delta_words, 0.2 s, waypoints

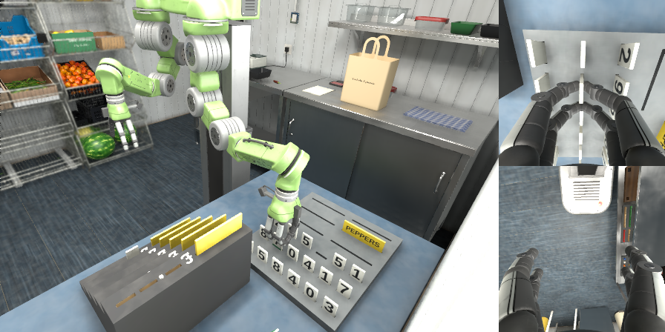R -463 515 1014, 0 100 0, 63 0 -78, 126, tips 18 -74 147, 18 74 147, -18 74 147, -18 -74 147. L 113 609 612, 0 100 0, 70 0 71, 0, tips 18 7 146, 18 -9 146, -18 -5 145, -18 5 146. Base. Camera 678, 2 52 85, 100 -4 0

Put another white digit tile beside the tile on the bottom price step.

R right 0 L up 9 tipaway 0t500482490i500526485m500523487r500477487 B500500500
